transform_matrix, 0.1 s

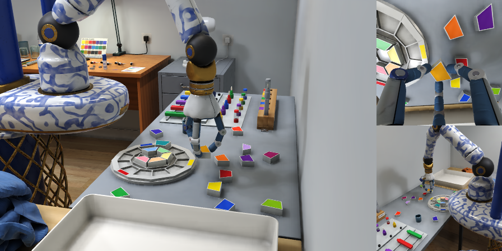R 501 -102 858, 1 1 -100, 83 -56 0, 35, tips 0 -26 146, 21 12 146, -23 13 146. Base. Camera 695 -976 1253, -24 91 -35, 97 25 -1
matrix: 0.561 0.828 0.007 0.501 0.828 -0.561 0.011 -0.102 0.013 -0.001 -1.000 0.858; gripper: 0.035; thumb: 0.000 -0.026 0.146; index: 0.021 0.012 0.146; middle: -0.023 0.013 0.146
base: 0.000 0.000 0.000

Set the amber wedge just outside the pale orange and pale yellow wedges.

matrix: 0.850 0.527 0.002 0.470 0.527 -0.850 0.008 -0.105 0.006 -0.006 -1.000 0.859; gripper: 0.020; thumb: 0.000 -0.023 0.146; index: 0.020 0.011 0.146; middle: -0.019 0.009 0.145
